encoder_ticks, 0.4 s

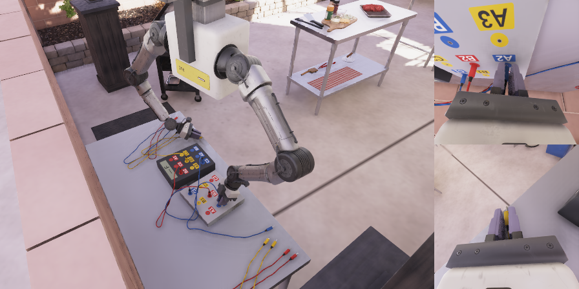R joints 12 45 -107 90 124 -30 39, -49 -167 22, -57 69 -44, 77 64 0, 11. L joints 26 60 -107 113 -19 -45 89, 203 280 59, 39 -17 -91, 40 92 -1, 11. Torso joints 631. Base. Camera 768 846 1163, -50 -53 -68, -71 70 -2
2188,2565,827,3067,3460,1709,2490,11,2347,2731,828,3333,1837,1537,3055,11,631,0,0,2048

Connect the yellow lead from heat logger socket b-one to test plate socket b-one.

2189,2565,825,3069,3457,1715,2493,0,2351,2726,825,3326,1860,1537,3043,0,629,0,0,2048
